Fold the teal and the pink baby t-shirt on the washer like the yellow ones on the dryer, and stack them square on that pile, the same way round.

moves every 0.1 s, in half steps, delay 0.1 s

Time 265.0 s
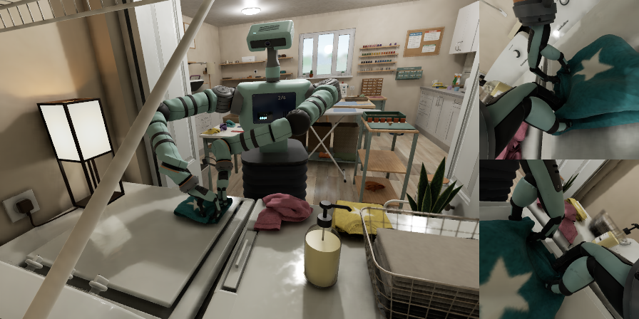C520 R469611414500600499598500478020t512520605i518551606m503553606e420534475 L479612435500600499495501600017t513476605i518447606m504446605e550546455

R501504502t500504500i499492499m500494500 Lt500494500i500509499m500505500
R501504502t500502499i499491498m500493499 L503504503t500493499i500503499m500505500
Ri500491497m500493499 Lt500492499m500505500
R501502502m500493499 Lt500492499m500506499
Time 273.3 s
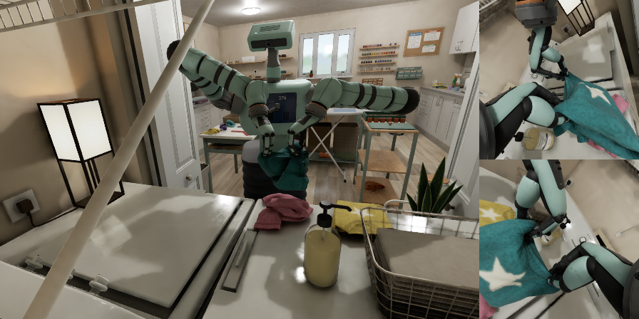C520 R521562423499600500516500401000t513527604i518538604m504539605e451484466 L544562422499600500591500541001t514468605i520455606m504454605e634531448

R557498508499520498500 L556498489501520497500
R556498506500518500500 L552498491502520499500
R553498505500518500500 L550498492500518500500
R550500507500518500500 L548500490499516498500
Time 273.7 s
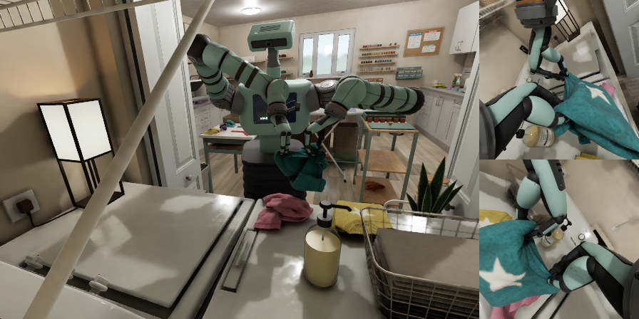C520 R534562423499600500501500400000t513527604i518538604m504539605e468481462 L556562419500600501596500527001t514468605i520455606m504454605e643532453

R547500506500516500500 L544500492499516498500
R543500505499514498500 L540500493500516500500
R540498504499514498500 L536498495500514500500
R536498505500512500500 L535498495499512498500
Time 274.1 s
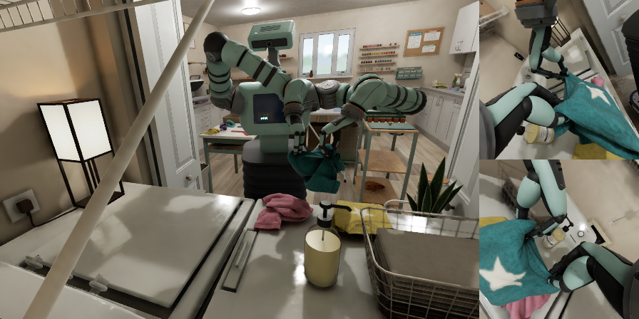C520 R544562424499600500489500401000t513527604i518538604m504539605e482480462 L566562417500600500599500515001t515468605i520455606m504454605e648533458

R534500504500512500500 L532498494499512498500
R529498504499510498500 L526500496502510499500
R517498504 L515500499500506500500
L503496501499502498500
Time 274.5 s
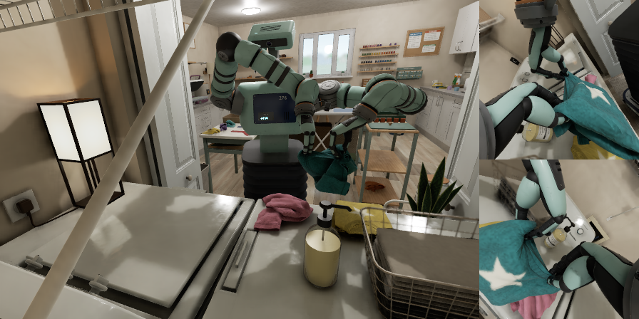C520 R552563424500600501481500402000t513527604i518538604m504539605e493481463 L573563415500600501600500507001t515468605i520455606m504454605e650533460

R495498504498500501500
hold
R497496503500500500500
L499498503
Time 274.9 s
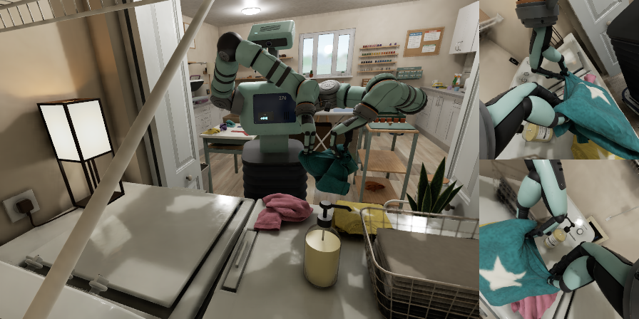C520 R552563424499600500481500402000t513527604i518538604m504539605e494481463 L573563415501600500600499507001t515468605i520455606m504454605e650533460

hold
hold
R494498502 L495496504
hold
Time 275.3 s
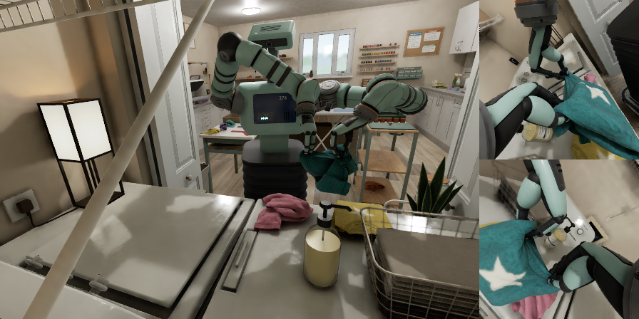C520 R552563424499600500481500402000t513527604i518538604m504539605e494481463 L573563415500600500600500507001t515468605i520455606m504454605e650533460

hold
L496498501
hold
hold
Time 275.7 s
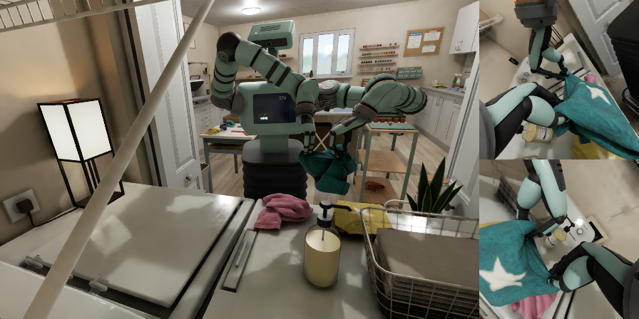C520 R552563424499600500481500402000t513527604i518538604m504539605e493481463 L573563415500600500600499507001t515468605i520455606m504454605e650533460

L499496503 B501504500
B502515500
B504530501
R511498500 B507542501
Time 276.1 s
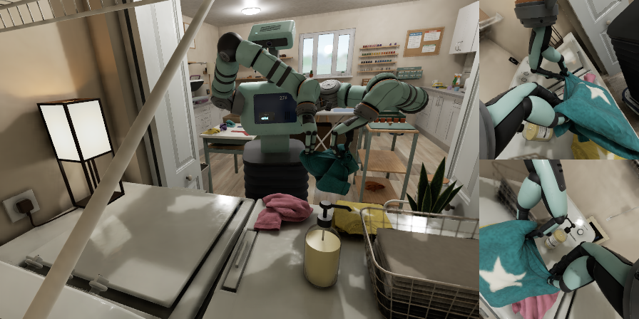C520 R554563424500600500481500402000t513527604i518538604m504539605e496481462 L575562415501600500600499507001t515468605i520455606m504454605e653533459

B508549501
B508551501
R501498502 B507546501
B505535501
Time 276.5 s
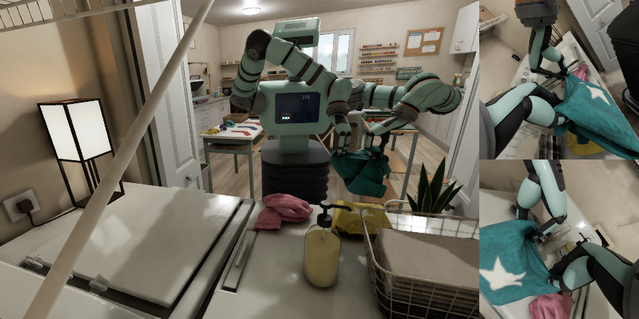C520 R579563418499600500481500402000t513527604i518538604m504539605e516481457 L600563409500600501600500507001t515468605i520455606m504454605e673534455

B503520500
hold
hold
hold
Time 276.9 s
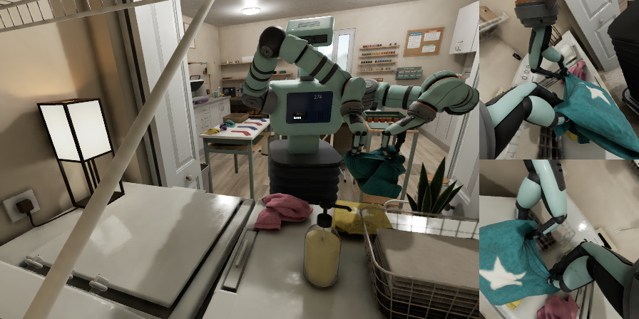C520 R584563417499600500481500402000t513527604i518538604m504539605e525480455 L606563408500600500600500507001t515468605i520455606m504454605e682533452

hold
hold
hold
hold
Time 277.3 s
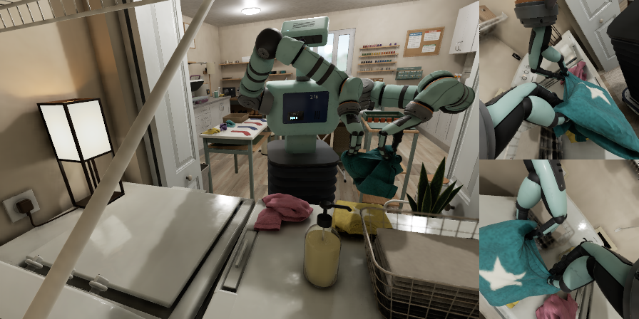C520 R584563417499600500481500402000t513527604i518538604m504539605e526481455 L605563408500600500600499507001t515468605i520455606m504454605e682533453

hold
hold
hold
hold
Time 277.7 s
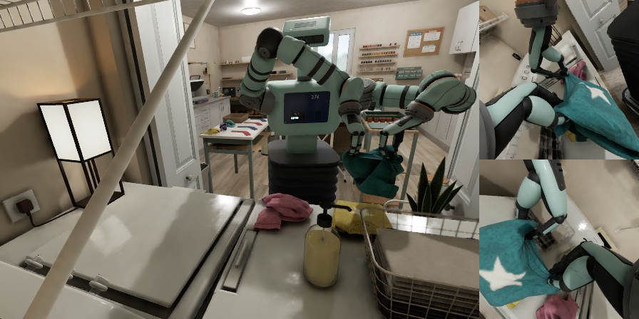C520 R584563417499600500481500402000t513527604i518538604m504539605e525481455 L605563408501600500600499507001t515468605i520455606m504454605e682533453

hold
hold
hold
hold
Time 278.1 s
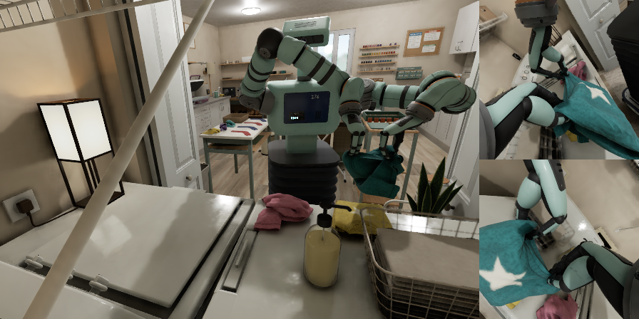C520 R584563417499600500481500402000t513527604i518538604m504539605e526481455 L606563408500600500600500507001t515468605i520455606m504454605e682533453

hold
hold
hold
hold
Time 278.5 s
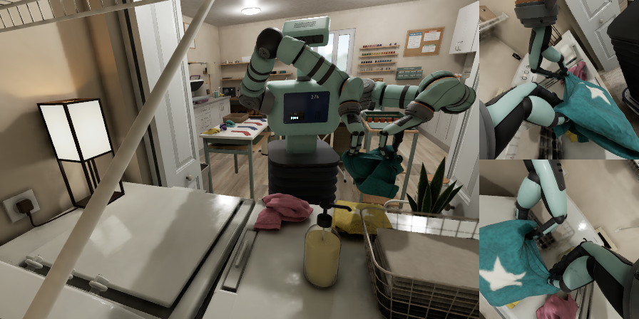C520 R584563417499600500481500402000t513527604i518538604m504539605e525481455 L605563408501600500600499507001t515468605i520455606m504454605e682533453

hold
hold
hold
hold
R489498504500504500500 L487496499500504500500
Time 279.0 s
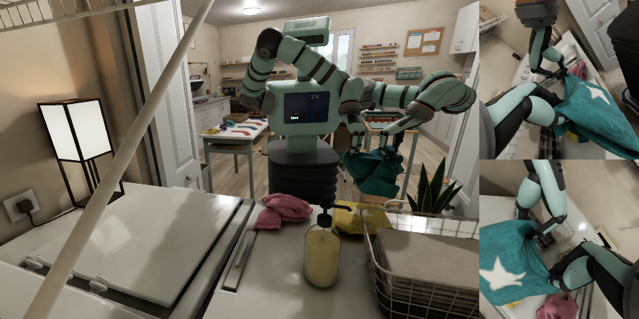C520 R584563417499600500481500402000t513527604i518538604m504539605e526481455 L605563408500600500600499507001t515468605i520455606m504454605e682533453

R478498504500510500500 L474498495500510500500
R471498502500514500500 L465498492500514500500
R467498504500516500500 L460498491500516500500
R465498505500518500500 L458498490500518500500
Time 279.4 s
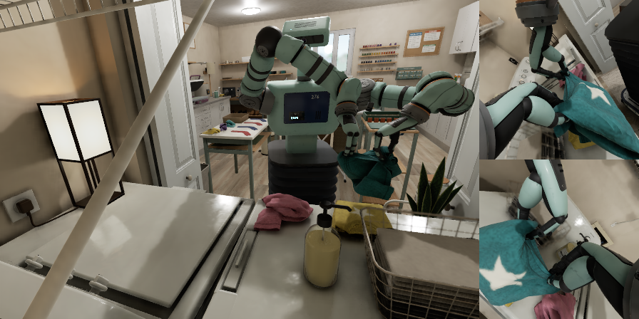C520 R580563417499600500473500404000t513527604i518538604m504539605e525480455 L600563406500600501600500499001t515468605i520455606m504454605e678534449

R463498505500520500500 L455498489498520501500
R462500506500522500500 L453500490498520501500
R461502504498524501500 L453502490500522500500
R463504503498526501500 L453504488499524498500
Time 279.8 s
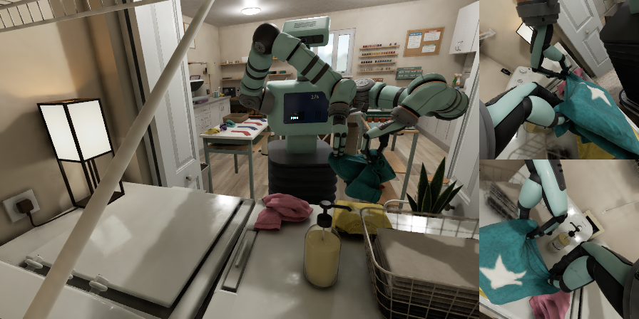C520 R572564417500600500459500409000t513527604i518538604m504539605e523477457 L590564403500600501599500484001t515468605i520455606m504454605e669536442

R465506503501524502500 L453504488498524501500
R467506502501524502500 L455506489498522501500
R470508501500524500500 L460508491500522500500
R475512501500520500500 L465510492500520500500
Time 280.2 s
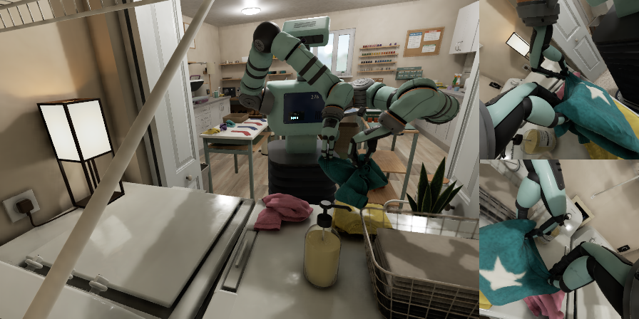C520 R565566417499600500442500418000t513527604i518538604m504539605e523476458 L581566400500600501594500467001t515468605i520455606m504454605e657537436

R475516503500516500500 L467514493498516501500
R480526503500512500500 L473526495497512499500
R484536502500508500500 L477536496497510499500
R487536500500506500500 L482536496500508500500
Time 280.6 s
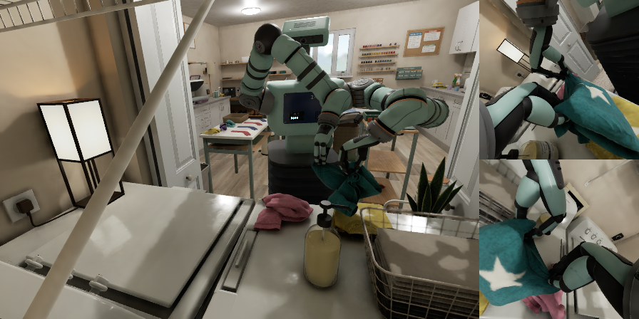C520 R560571417499600500433500425000t513527604i518538604m504539605e524478457 L574571398501600500590500456001t515468605i520455606m504454605e647539433

R489530500500506500500 L487532499500506500500
R494516502 L492518501
hold
hold
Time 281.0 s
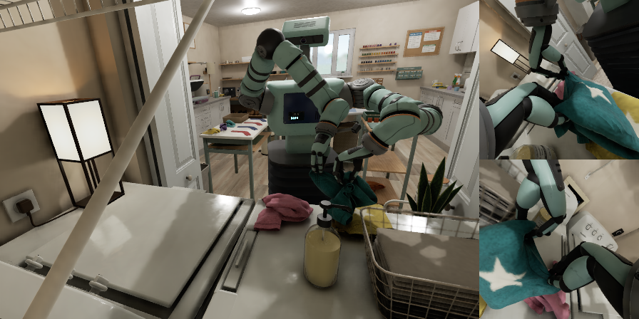C520 R559577416499600501431500428000t513527604i518538604m504539605e526481455 L572577397501600501588500453001t515468605i520455606m504454605e643543433

hold
hold
hold
R498498501
L501496502
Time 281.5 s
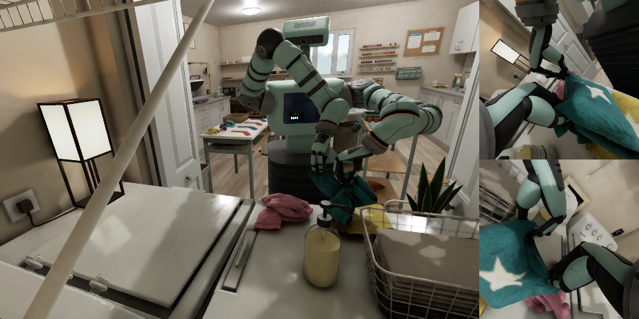C520 R559577417499600500431500428000t513527604i518538604m504539605e526481455 L572577397501600500588500453001t515468605i520455606m504454605e643543433

R499496503 L501496502
hold
hold
hold
hold
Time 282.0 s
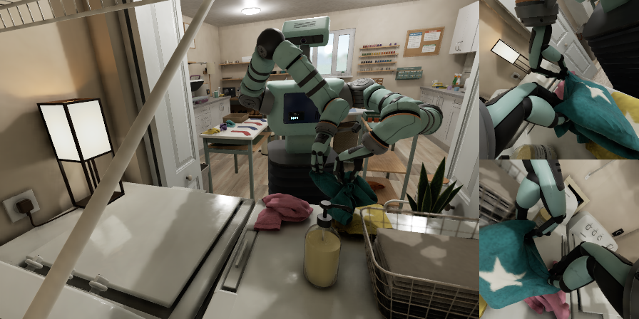C520 R559577416500600500431500428000t513527604i518538604m504539605e526481455 L572577397500600500588500453001t515468605i520455606m504454605e643543433

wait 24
R499510503 L499510503
R499524503 L501522502
R501530502 L503530501
R503530501498498501500 L503532501
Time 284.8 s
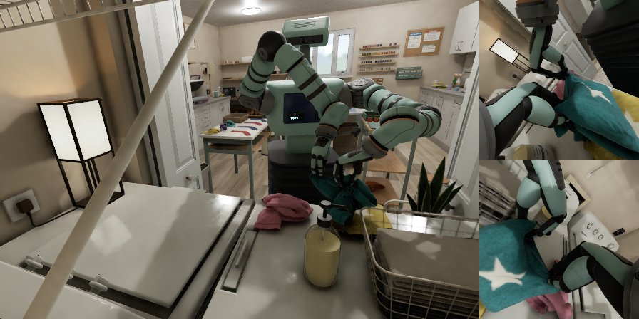C520 R559580416500600500431500428000t513527604i518538604m504539605e527483454 L572580397501600500588500453001t515468605i520455606m504454605e643544433

R503524501498496501500 L503524501498498501500
R504518500500494500500 L506518500498496501500
R507514497500492500500 L510512498500494500500
R509510490500490500500 L515508494500490500500
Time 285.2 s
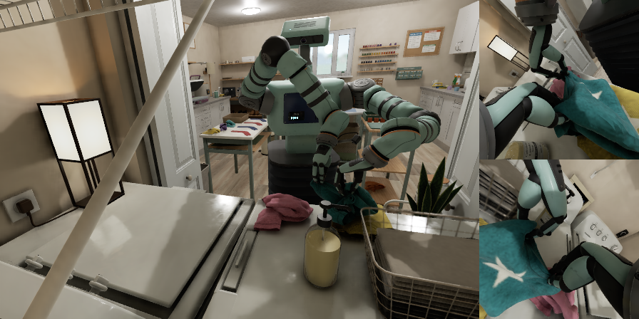C520 R560586416499600500434500425000t513527604i518538604m504539605e529487452 L573586397500600500589500454001t515468605i520455606m504454605e644548434

R515506484500486500500 L522506490500488500500
R518506478500486500500 L527506488500486500500
R521504475497486499500t503525490 L530504484500486500500
R521506475499484498500 L530504484499486498500
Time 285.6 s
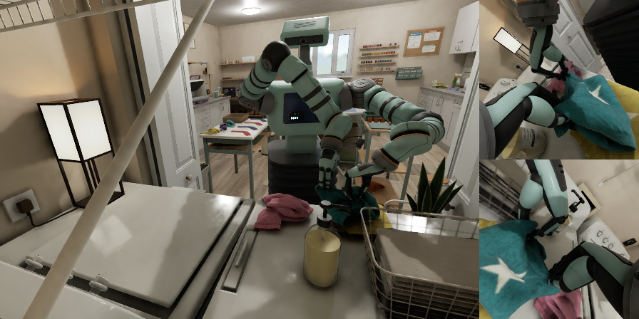C520 R564588411499600500441499419000t513527604i518538604m504539605e530491450 L579588394500600500593500463001t515468605i520455606m504454605e648550435

R520508473500484500500 L529506485499486498500
R516508475500484500500 L527508486498484501500
R515510477499484498500 L525512486498484501500
R515512477497484499500 L525514486500486500500
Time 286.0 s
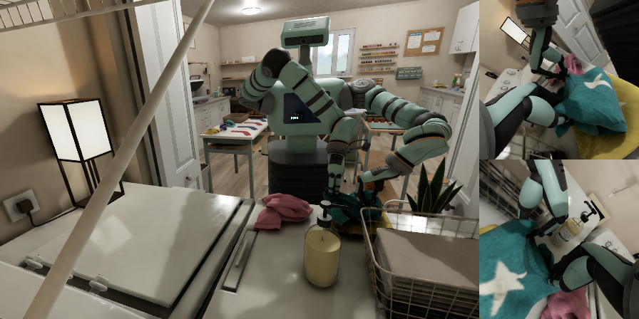C520 R568591405499600500451500413000t513527604i518539604m504539605e530496447 L585590390500600500597500474001t514468605i520455606m504454605e652551437

R515514477498484501500 L523512487500486500500
R513514478500486500500 L521514488500484500500t501474488
R512514481499486498500 L519514488499484498500
R511514483499486498500 L517514489499486498500
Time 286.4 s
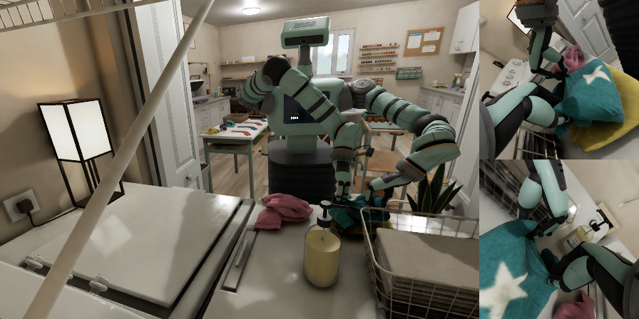C520 R572594400499600500461500408000t513527604i518539604m504539605e529501445 L591594387500600500599500486001t514468605i520455606m504454605e655552439

R509514484499486498500e484534487 L516514492500488500500
R509514484499486498500e482538486 L515514494500488500500
R508514486498488501500e487538488 L513514495500488500500
R505514490498488501500e488532490 L512514498498488501500
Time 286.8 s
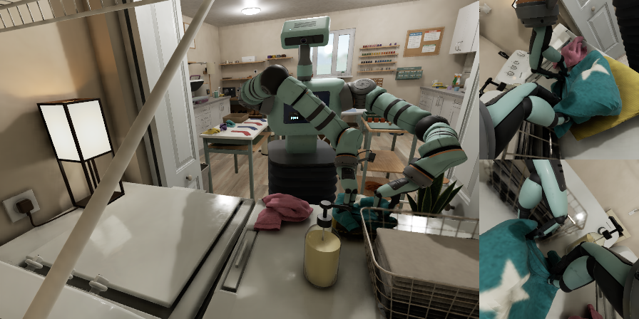C520 R574598396499600500471500404000t513527604i518539604m504539605e527508443 L594598384500600500600500495001t514468605i520455606m504454605e658554440

R505514490500490500500 L510514498498488501500
R503512490499490498500 L509510496499490498500
R502510495499492498500 L508510499499492498500
R500508496500494500500 L504508500500494500500
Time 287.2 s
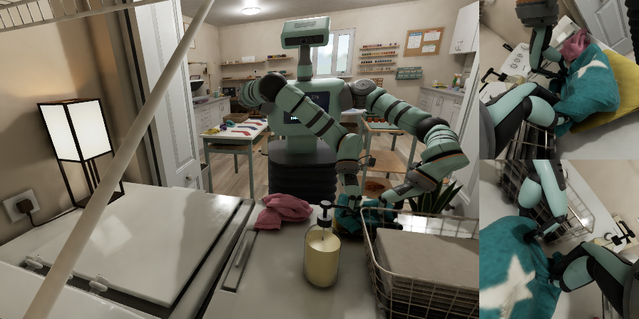C520 R576602393499600500478499402000t513528604i518539604m504539605e526514441 L597601383500600500600500504001t514468605i520455605m504454605e660556442

R501502497500496500500 L503504501
hold
hold
R497498503
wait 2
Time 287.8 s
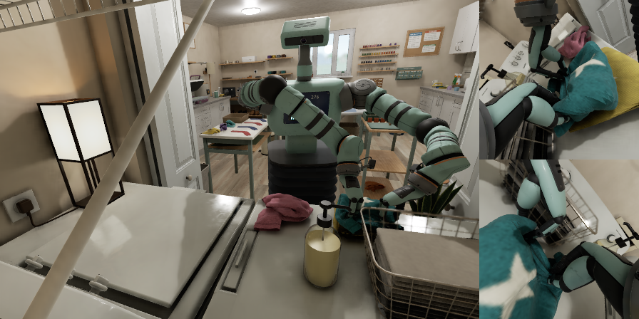C520 R576603392499600500480500402000t513528604i518539604m504539605e526515441 L598603383500600500600500506001t514468605i520455605m504454605e660557443

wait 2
R497490503 L497488503
R497484503 L495482504
R495480504 L495478504
R496478506 L496474506
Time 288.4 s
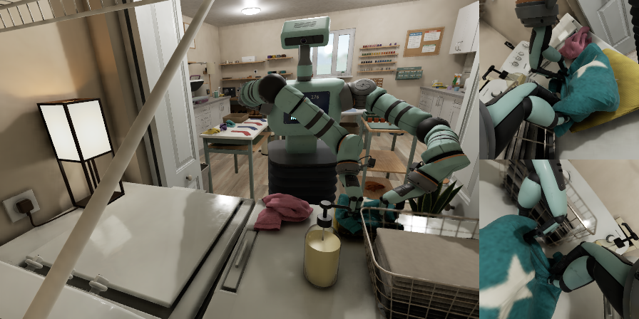C520 R576601393499600500480500402000t513528604i518539604m504539605e525514441 L597601383500600500600500506001t514468605i520455605m504454605e660556443

R496476506 L496472506
R497474508 L497472508
R497474510 L497470510
R498476511 L498470511
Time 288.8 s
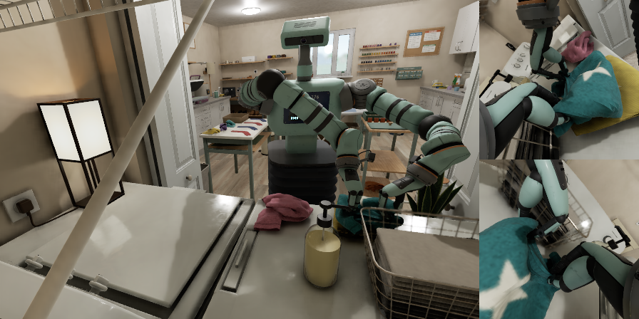C520 R576597393499600500480500402000t513528604i518539604m504539605e524510442 L597596384500600500600500506001t514468605i520455605m504454605e662554442

R498476511 L498472511
R499478513 L500474513
R501480519 L503476518
R504480522 L503476525
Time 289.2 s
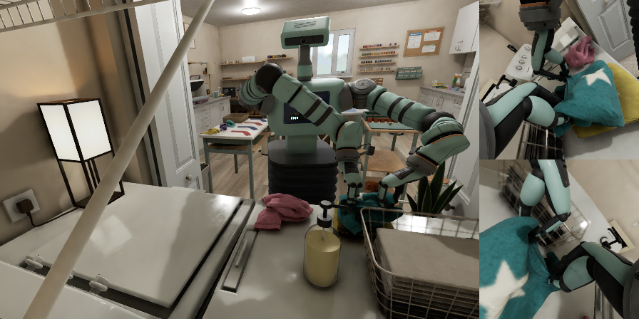C520 R576592395499600500480500402000t513528604i518539604m504539605e523506442 L597591386500600500600500506001t514468605i520455605m504454605e664551442

R505484526 L506480528
R504488528 L507484529
R505492524 L506488528
R505496519 L507494523
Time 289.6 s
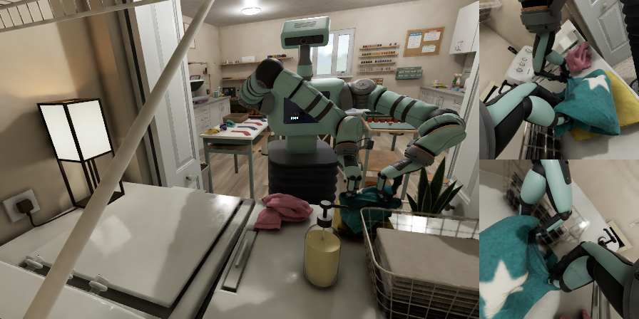C520 R577589400499600500480499402000t513528604i518539604m504539605e524503444 L598587391500600500600500506001t514468605i520455605m504454605e669549445

R504502516 L506504517
R505508513 L507510512
R506510511 L506512511
R505510509 L505510509
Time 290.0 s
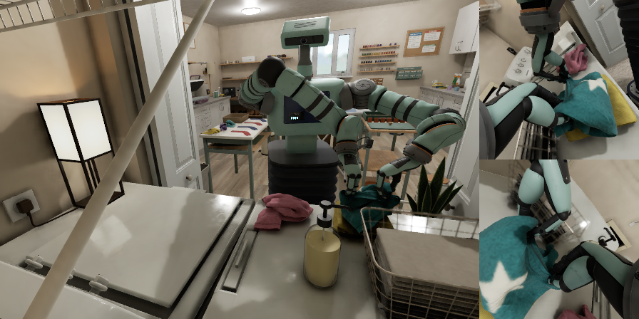C520 R579590403499600500480500402000t513528604i518539604m504539605e525502444 L600588395500600500600500506001t514468605i520455605m504454605e672550447

L503504507
hold
hold
hold
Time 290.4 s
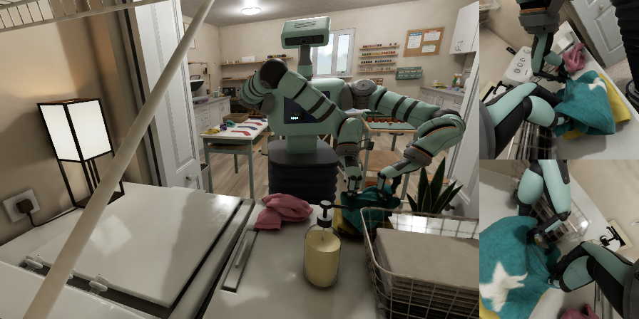C520 R580592404499600500480500402000t513528604i518539604m504539605e526504444 L601590396500600500600500506001t514468605i520455605m504454605e673551448

R497498503
hold
R499488503 L498490501
R499478503 L498480501
R496470501 L498472501
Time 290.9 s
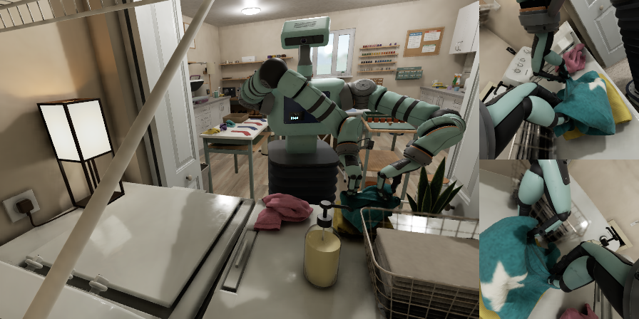C520 R580591404499600500480500402000t513528604i518539604m504539605e526503444 L601589396500600500600500506001t514468605i520455605m504454605e673550448

R494464502 L497468499
R494460502499500498500 L497464497499498498500
R496458500 L495460498
R494456500 L495458498
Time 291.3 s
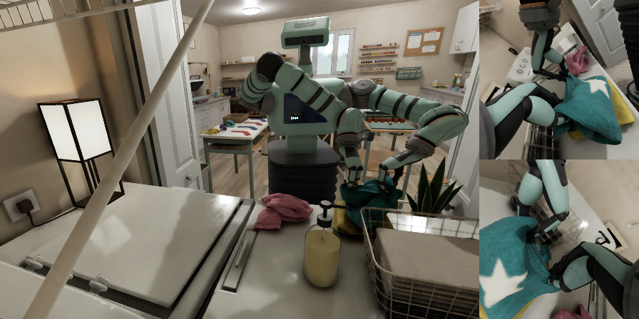C520 R579583404500600500480499402000t513528604i518539604m504539605e524499445 L601582395500600500600500506001t514468605i520455605m504454605e673547447

R494456500 L495456498
R493454498 L495458498
R491456499 L493460498
R487458500 L487460499
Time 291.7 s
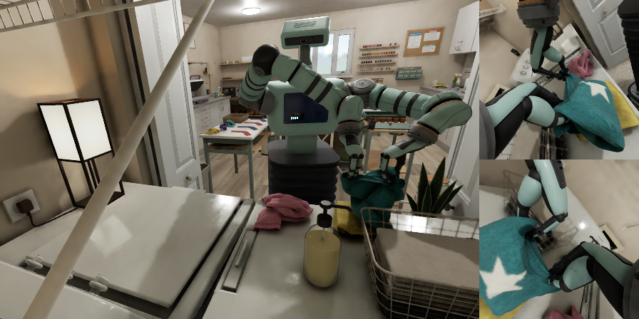C520 R578574403500600500480500402000t513528604i518539604m504539605e522493447 L600573394500600500600500507001t514468605i520455605m504454605e672542445

R483460500 L483464500
R477466502 L479468501
R475470503 L477472502
R477474502 L479476501
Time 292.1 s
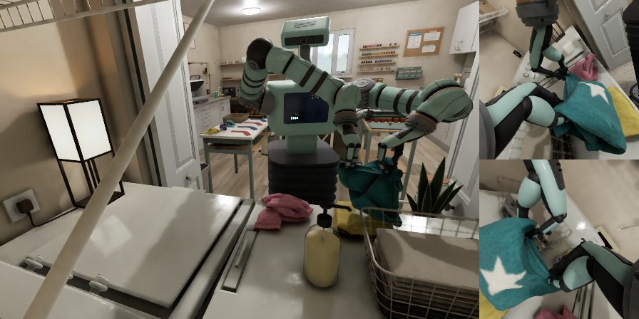C520 R575567403500600499480499402000t513528604i518539604m504539605e517488449 L596566393500600500600500506001t514468605i520455605m504454605e670538443

R479478501 L482478503
R488486502 L488486502
hold
hold
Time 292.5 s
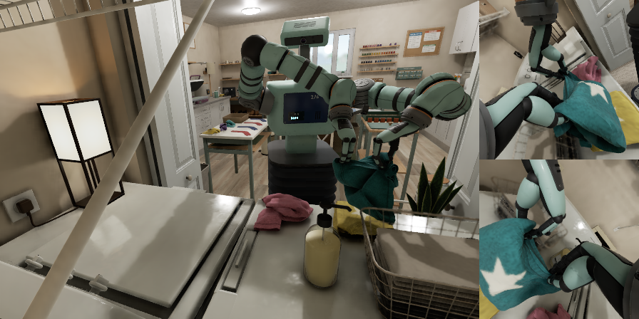C520 R572563403500600500480500402000t513528604i518539604m504539605e513486450 L593563393501600500600499507001t514468605i520455605m504454605e667536441

hold
B500499495
B501497485
B501494473
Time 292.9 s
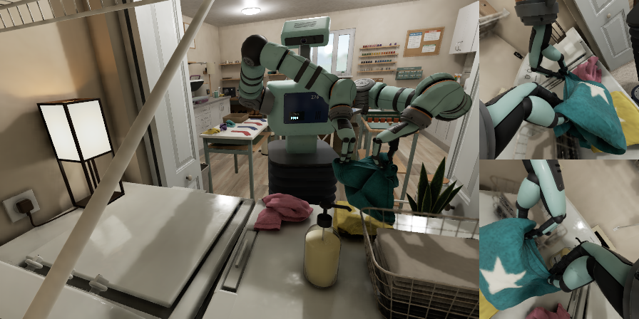C520 R571563403500600500479500402000t513528604i518539604m504539605e513486450 L592563393500600500600500505001t514468605i520455605m504454605e667536441

B501491461
R490498502 B502488451
B503486442
B502484434
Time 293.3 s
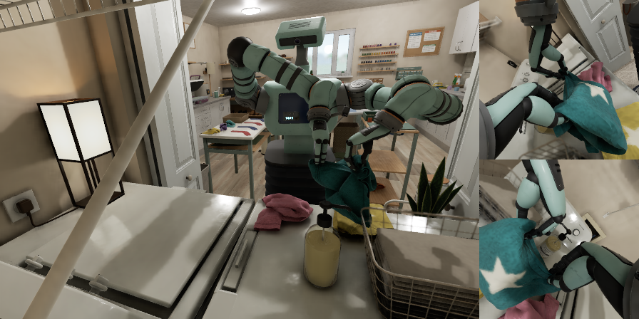C520 R551563403500600500467500406000t513528604i518539604m504539605e501486457 L571563391500600500600500493001t514468605i520455605m504454605e653536430

B502483428
B502483425
B502483424
B502482425
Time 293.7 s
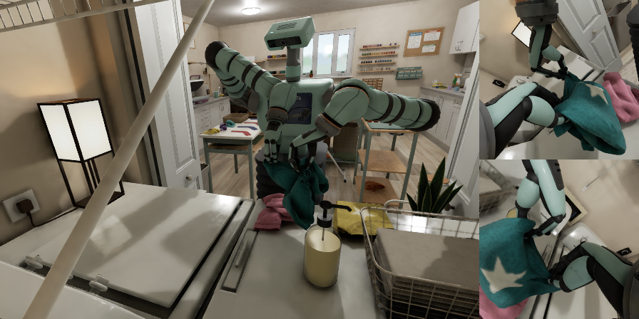C520 R518563410500600500447500415000t513528604i518539604m504539605e482486473 L535563394500600500596500471001t514468605i520455605m504454605e625536414

B503483428
R499496504 B503484433
B502486440
B501488449
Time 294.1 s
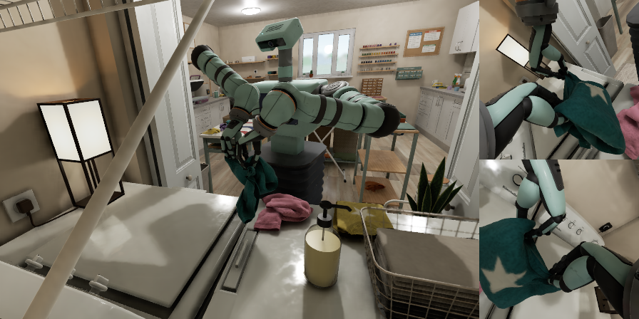C520 R488563424500600500430500429000t513528604i518539604m504539605e467486493 L501563404500600500587499451001t514468605i520455605m504454605e593536405

B501490459
B501493470
B501496482
hold
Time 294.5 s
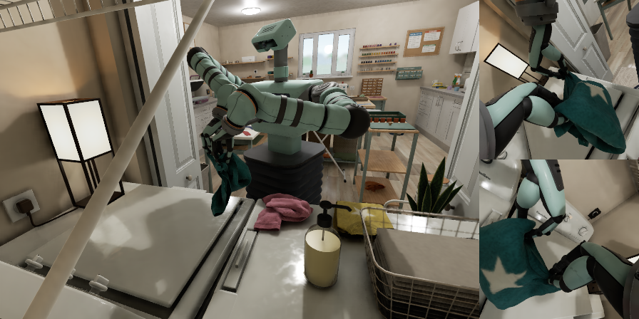C520 R474563435500600500422500437000t513528604i518539604m504539605e460486507 L484563413500600500581499441001t514468605i520455605m504454605e573536402

hold
hold
hold
hold
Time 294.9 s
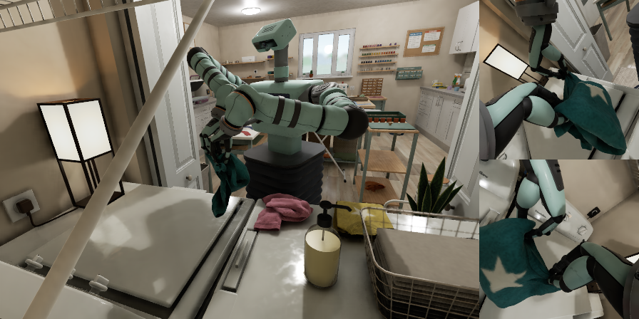C520 R474563434500600500422500437000t513528604i518539604m504539605e459486508 L484563413500600500581500441001t514468605i520455605m504454605e571536402

hold
hold
hold
hold
